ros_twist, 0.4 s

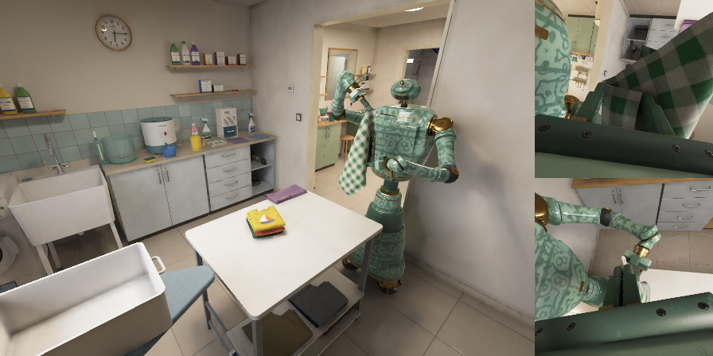R 448 1 1450, -21 67 -71, 96 29 0, 2. L 403 45 1130, -37 -87 -32, 92 -39 0, 53. Base. Camera 1722 728 1637, -57 -72 -40, -78 62 -2

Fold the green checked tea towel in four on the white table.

right_twist: {linear: {x: 0.000, y: 0.000, z: 0.000}, angular: {x: 0.00, y: 0.00, z: 0.00}}
right_gripper: {position: 0.000}
left_twist: {linear: {x: 0.011, y: -0.004, z: -0.001}, angular: {x: 0.09, y: -0.03, z: -0.36}}
left_gripper: {position: 0.040}
cmd_vel: {linear: {x: 0.000, y: 0.000}, angular: {z: 0.000}}
